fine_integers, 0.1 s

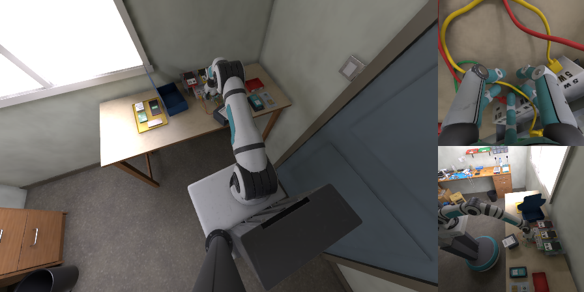R 785 -167 885, 25 -6 -97, 94 -23 26, 42, tips 0 -29 146, 27 -9 147, 17 23 147, -17 24 146, -28 -9 146. Base. Camera 1 157 1696, 41 -21 -89, -44 -90 0
78509,-16749,88493,23000,18089,2344,4177,0,-2874,14648,2742,-877,14687,1692,2323,14659,-1712,2364,14643,-2755,-863,14622,0,0,0

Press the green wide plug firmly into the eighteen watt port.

78561,-16799,87904,22964,18099,2373,4224,0,-2878,14644,2751,-881,14683,1750,2378,14660,-1711,2377,14639,-2763,-869,14617,-8,1,-1
